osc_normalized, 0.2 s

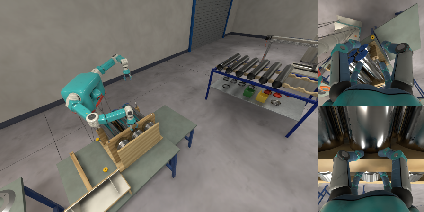R 558 -339 483, 0 -1 -100, 100 1 0, 47, tips 0 -30 122, 30 0 122, 0 30 122, -31 0 122. L 417 268 691, 0 1 -100, 51 86 1, 66, tips 0 40 123, 39 0 123, 0 -40 123, -40 0 123. Base. Camera 891 -1196 1464, -6 77 -64, 100 4 -4

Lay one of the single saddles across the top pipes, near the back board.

[0.002, 0.001, -0.043, 0.000, 0.000, 0.000, 0.49, 0.000, 0.000, 0.000, 0.000, 0.000, 0.000, 0.000, 0.000, 0.000, 0.000, 0.000, 0.000, 0.000, 0.000, 0.000, 0.000, 0.000, 0.000, -0.04, 0.000, 0.000, 0.000, 0.000, 0.000, 0.000, 0.000, 0.000, 0.000, 0.000, 0.000, 0.000, 0.000, 0.000, 0.000]
